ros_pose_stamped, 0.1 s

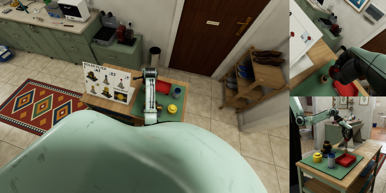R 520 413 1039, 0 0 -100, 73 68 0, 12, tips 20 42 148, 31 73 150, 8 72 149, -13 52 68. Camera 80 44 1800, 37 32 -87, 65 -76 0
pose: {position: {x: 0.5201, y: 0.4130, z: 1.0394}, orientation: {x: -0.397, y: -0.918, z: 0.000, w: 0.000}}
gripper: {position: 0.0115}
thumb: {thumb_x: 0.0197, thumb_y: 0.0417, thumb_z: 0.1476}
index: {index_x: 0.0308, index_y: 0.0729, index_z: 0.1495}
middle: {middle_x: 0.0076, middle_y: 0.0717, middle_z: 0.1492}
ring: {ring_x: -0.0135, ring_y: 0.0522, ring_z: 0.0676}

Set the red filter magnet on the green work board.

pose: {position: {x: 0.5194, y: 0.4125, z: 1.0332}, orientation: {x: -0.398, y: -0.917, z: -0.001, w: 0.000}}
gripper: {position: 0.0000}
thumb: {thumb_x: 0.0216, thumb_y: 0.0587, thumb_z: 0.1416}
index: {index_x: 0.0287, index_y: 0.0620, index_z: 0.1456}
middle: {middle_x: 0.0076, middle_y: 0.0637, middle_z: 0.1459}
ring: {ring_x: -0.0134, ring_y: 0.0523, ring_z: 0.0676}
